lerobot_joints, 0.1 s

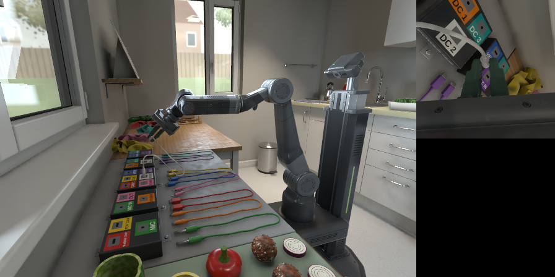R joints 6 27 62 -15 48 -62, 708 -173 892, 65 -26 -71, 62 -37 70, 10. Torso joints 96. Base. Camera 712 714 1103, -27 -93 -25, -96 28 -2
{"j1.pos": 5.9, "j2.pos": 27.0, "j3.pos": 62.5, "j4.pos": -14.8, "j5.pos": 48.2, "j6.pos": -61.9, "grip.pos": 9, "t1.pos": 96.2, "forward.pos": 0.0, "left.pos": 0.0, "turn_left.pos": 0.0}

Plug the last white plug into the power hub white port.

{"j1.pos": 7.2, "j2.pos": 27.7, "j3.pos": 59.2, "j4.pos": -6.9, "j5.pos": 49.8, "j6.pos": -47.9, "grip.pos": 0, "t1.pos": 96.2, "forward.pos": 0.0, "left.pos": 0.0, "turn_left.pos": 0.0}
